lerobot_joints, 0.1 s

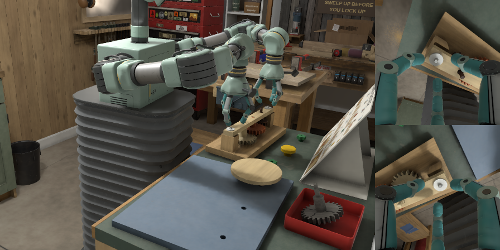R joints 104 22 -88 112 -112 113 32, 413 -47 141, 1 0 -100, -93 -36 0, 48, tips 0 -32 146, 27 16 146, -27 17 146. L joints 112 48 -102 107 -110 109 -17, 470 251 138, 0 0 -100, 77 -63 0, 50, tips 0 33 146, 28 -16 147, -29 -16 146. Torso joints 331. Base. Camera 732 -1208 565, -36 86 -35, 92 40 4
{"right_j1.pos": 104.2, "right_j2.pos": 21.9, "right_j3.pos": -87.7, "right_j4.pos": 111.9, "right_j5.pos": -112.4, "right_j6.pos": 112.7, "right_j7.pos": 32.2, "right_grip.pos": 34, "right_thumb_x.pos": 0.0, "right_thumb_y.pos": -32.1, "right_thumb_z.pos": 146.3, "right_index_x.pos": 27.5, "right_index_y.pos": 16.0, "right_index_z.pos": 146.1, "right_middle_x.pos": -26.9, "right_middle_y.pos": 16.5, "right_middle_z.pos": 146.3, "left_j1.pos": 112.2, "left_j2.pos": 47.9, "left_j3.pos": -102.4, "left_j4.pos": 106.6, "left_j5.pos": -109.8, "left_j6.pos": 109.1, "left_j7.pos": -17.5, "left_grip.pos": 35, "left_thumb_x.pos": 0.0, "left_thumb_y.pos": 33.0, "left_thumb_z.pos": 146.2, "left_index_x.pos": 28.3, "left_index_y.pos": -16.1, "left_index_z.pos": 146.7, "left_middle_x.pos": -28.5, "left_middle_y.pos": -16.4, "left_middle_z.pos": 146.4, "t1.pos": 330.6, "forward.pos": 0.0, "left.pos": 0.0, "turn_left.pos": 0.0}

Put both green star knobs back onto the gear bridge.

{"right_j1.pos": 107.5, "right_j2.pos": 21.4, "right_j3.pos": -90.8, "right_j4.pos": 104.7, "right_j5.pos": -109.6, "right_j6.pos": 111.3, "right_j7.pos": 7.8, "right_grip.pos": 35, "right_thumb_x.pos": 0.0, "right_thumb_y.pos": -33.1, "right_thumb_z.pos": 146.3, "right_index_x.pos": 28.2, "right_index_y.pos": 16.8, "right_index_z.pos": 146.1, "right_middle_x.pos": -28.0, "right_middle_y.pos": 17.1, "right_middle_z.pos": 146.3, "left_j1.pos": 112.9, "left_j2.pos": 44.4, "left_j3.pos": -101.6, "left_j4.pos": 98.8, "left_j5.pos": -109.9, "left_j6.pos": 112.3, "left_j7.pos": -7.5, "left_grip.pos": 36, "left_thumb_x.pos": 0.0, "left_thumb_y.pos": 34.0, "left_thumb_z.pos": 146.1, "left_index_x.pos": 29.6, "left_index_y.pos": -17.0, "left_index_z.pos": 146.7, "left_middle_x.pos": -29.2, "left_middle_y.pos": -17.0, "left_middle_z.pos": 146.2, "t1.pos": 330.6, "forward.pos": -0.2, "left.pos": 0.0, "turn_left.pos": 0.0}
